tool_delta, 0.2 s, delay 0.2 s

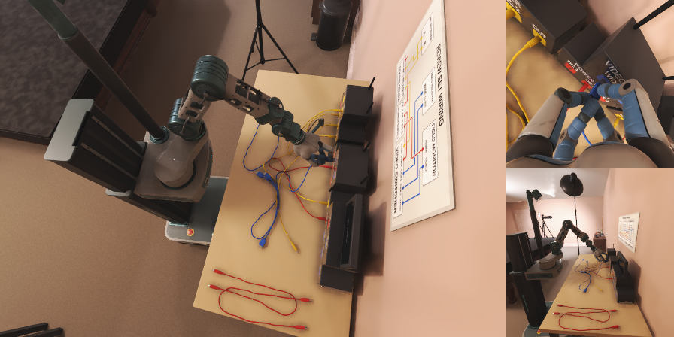R 187 961 423, 61 77 -19, -21 -7 -97, 2, tips 0 -11 157, 31 0 157, 0 10 157, 8 0 142. Base. Camera 1064, -9 92 38, 100 10 0

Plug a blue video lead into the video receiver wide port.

R504500503500500500498t500505498i500500500m500492496r499500501 B500500500
